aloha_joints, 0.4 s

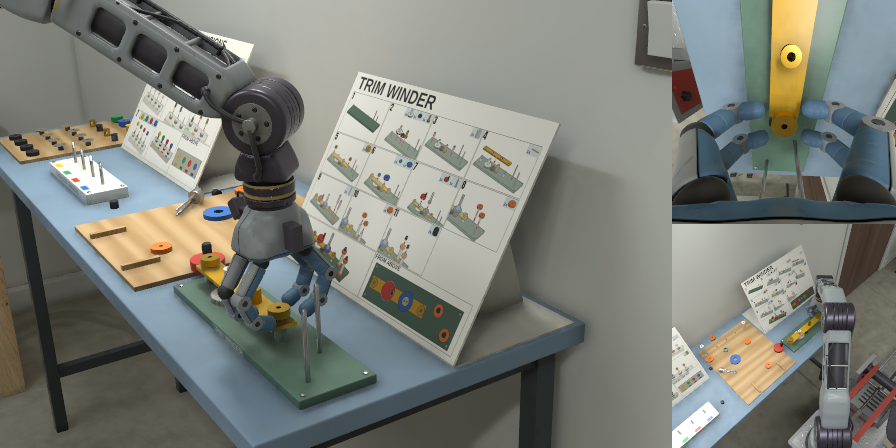R joints 136 40 83 0 58 -52, -145 -450 860, 1 0 -100, 11 -99 1, 36, tips 18 -26 130, 18 26 130, -18 26 130, -18 -26 130. Torso joints 300. Base. Camera -1006 -37 1335, 81 -47 -35, -51 -86 -4
[2.368, 0.698, 1.440, 0.008, 1.004, -0.911, 0.28, 0.018, -0.026, 0.130, 0.018, 0.026, 0.130, -0.018, 0.026, 0.130, -0.018, -0.026, 0.130, 0.300, 0.000, 0.000, 0.000]

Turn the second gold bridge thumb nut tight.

[2.387, 0.715, 1.407, 0.009, 1.019, -0.930, 0.21, 0.018, -0.020, 0.129, 0.018, 0.017, 0.128, -0.018, 0.017, 0.128, -0.018, -0.017, 0.128, 0.300, 0.000, 0.000, 0.000]
